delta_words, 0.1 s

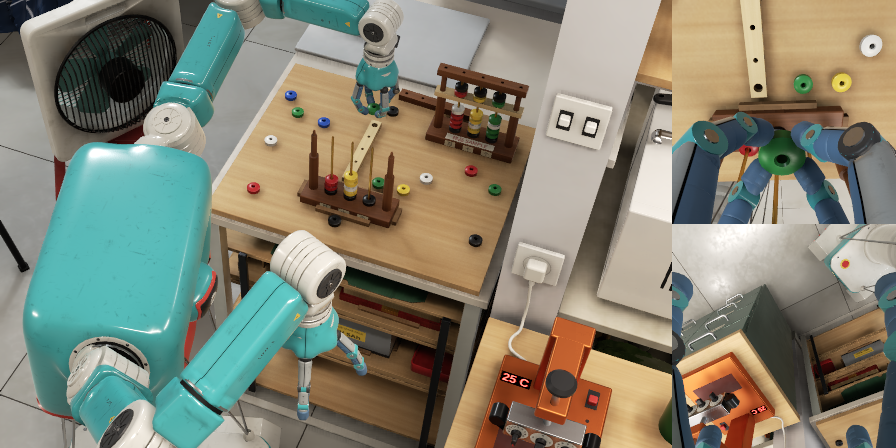R -9 1152 736, 0 100 0, 6 0 100, 126, tips 0 -73 123, 72 0 123, 0 72 123, -72 0 123. L 114 1383 1501, 0 100 1, 93 0 38, 22, tips 0 15 123, 18 0 123, 0 -20 124, -18 0 123. Base. Camera 2349, 2 76 65, 100 -3 0

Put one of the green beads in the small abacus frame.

R right 0 L left 2 up 25 near 45 tipnear 1 ccw 1 close 15t500493497i493500497m500511496r507500497 B500500500
